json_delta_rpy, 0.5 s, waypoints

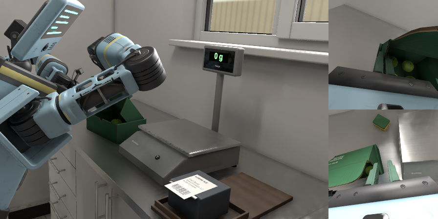R 478 -113 214, 57 -1 -82, -3 -100 -1, 24. L 505 140 138, 89 2 -46, 4 -100 3, 3. Base. Camera -229 -1063 464, 67 70 -25, 73 -68 5

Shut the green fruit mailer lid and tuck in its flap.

{"right": {"position": {"x": 5.7, "y": 78.3, "z": 58.6}, "rotation": {"roll": -0.2, "pitch": 22.8, "yaw": 1.9}}, "left": {"position": {"x": 0.2, "y": 0.3, "z": -1.0}, "rotation": {"roll": -0.1, "pitch": 0.2, "yaw": -0.1}, "grip": 0.04}}
